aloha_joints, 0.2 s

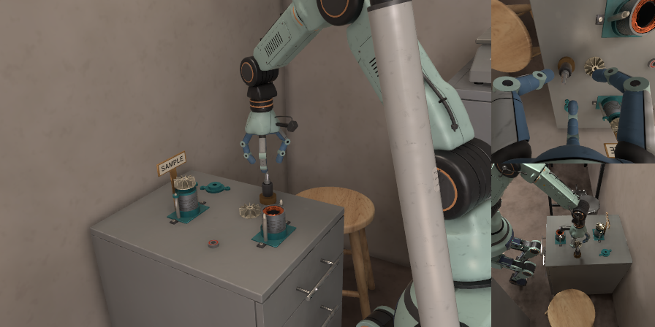R joints 8 18 95 2 54 -79, 505 -67 129, -2 0 -100, 34 94 -1, 66, tips 0 -41 143, 35 21 143, -36 20 143. Torso joints 21. Base. Camera -290 747 624, 67 -63 -40, -70 -71 -6
[0.139, 0.314, 1.666, 0.040, 0.937, -1.383, 0.46, 0.000, -0.041, 0.143, 0.035, 0.021, 0.143, -0.036, 0.020, 0.143, 0.021, 0.000, 0.000, 0.000]

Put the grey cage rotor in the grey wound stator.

[0.161, 0.345, 1.611, 0.048, 0.950, -1.408, 0.46, 0.000, -0.041, 0.143, 0.035, 0.021, 0.143, -0.036, 0.020, 0.143, 0.021, 0.000, 0.000, 0.000]
